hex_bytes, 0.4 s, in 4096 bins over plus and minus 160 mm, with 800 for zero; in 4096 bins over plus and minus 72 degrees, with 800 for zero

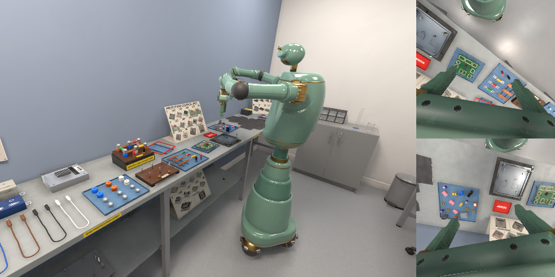R 225 272 1705, -1 100 0, -22 0 -98, 110. L 121 311 1283, 0 100 0, -22 0 -97, 110. Base. Camera 627, 2 37 93, 100 -7 0

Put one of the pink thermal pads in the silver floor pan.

8008008008008008000008008008008008008000006425158AA
